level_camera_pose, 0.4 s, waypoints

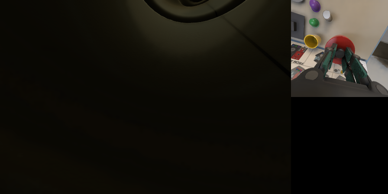R -216 213 649, 0 100 1, -97 0 25, 26. Camera 341, 2 38 93, 100 -7 0
R446553412500600501403500525026

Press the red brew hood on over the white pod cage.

R478537412500600500403500525015
